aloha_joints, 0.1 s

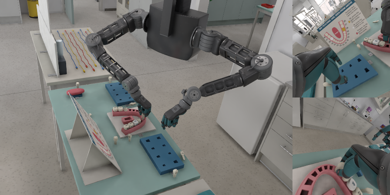R joints 66 28 -107 106 -106 37 156, 321 45 81, 1 -3 -100, -21 98 -3, 8, tips 15 31 124, 15 63 125, 7 45 63, -10 42 56. L joints 92 81 -125 129 -138 33 -139, 413 272 172, 0 1 -100, -87 49 0, 28, tips 15 -17 124, 15 -77 125, 6 -43 74, -10 -40 66. Torso joints 468. Base. Camera 1443 750 1082, -71 -44 -55, -58 81 9
[1.610, 1.421, -2.181, 2.248, -2.405, 0.574, -2.430, 0.29, 0.015, -0.017, 0.124, 0.015, -0.077, 0.125, 0.006, -0.043, 0.074, -0.010, -0.040, 0.066, 1.149, 0.483, -1.865, 1.850, -1.844, 0.652, 2.725, 0.08, 0.015, 0.031, 0.124, 0.015, 0.063, 0.125, 0.007, 0.045, 0.063, -0.010, 0.042, 0.056, 0.468, 0.000, 0.000, 0.000]

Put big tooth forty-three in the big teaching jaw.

[1.611, 1.422, -2.181, 2.249, -2.404, 0.575, -2.431, 0.29, 0.015, -0.017, 0.124, 0.015, -0.077, 0.125, 0.006, -0.043, 0.074, -0.010, -0.040, 0.066, 1.147, 0.478, -1.876, 1.840, -1.846, 0.641, 2.723, 0.00, 0.016, 0.041, 0.121, 0.017, 0.053, 0.122, 0.007, 0.045, 0.063, -0.010, 0.042, 0.056, 0.468, 0.000, 0.000, 0.000]
